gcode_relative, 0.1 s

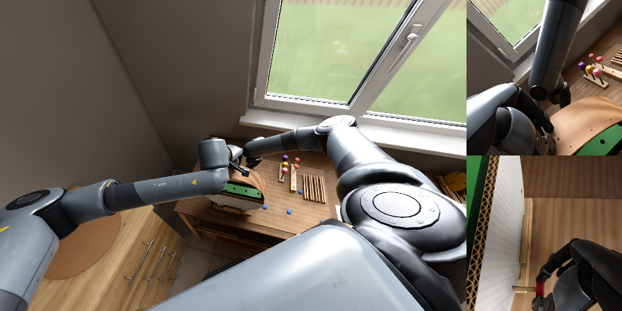R 455 -278 87, -72 -5 -69, 61 42 -67, 7, tips 16 31 123, 25 63 124, 6 44 63, -14 43 57. L 432 -161 331, 0 -1 -100, -72 69 0, 4, tips 17 -37 124, 24 -57 124, 6 -58 124, -13 -40 67. Base. Head -22 51. Camera 119 -28 821, 59 -24 -77, -38 -93 0

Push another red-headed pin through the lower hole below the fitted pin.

T1 G91 G1 X-3.8 Y3.1 Z-0.1 A0.0 B0.0 C0.0 S0.0
T2 G91 G1 X0.0 Y0.0 Z0.0 A0.0 B0.0 C0.0 S13.2
